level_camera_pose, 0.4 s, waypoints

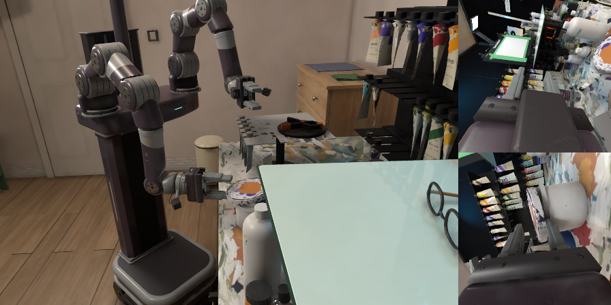R -22 481 851, 98 0 -21, 0 100 1, 46. L 68 249 964, 26 -1 -97, 0 100 -1, 42. Camera 1370, -2 40 92, 100 4 0
R494620463598500479500600501046 L517562491526499403500600499042

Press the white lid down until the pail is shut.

R490617464598500479500600501046
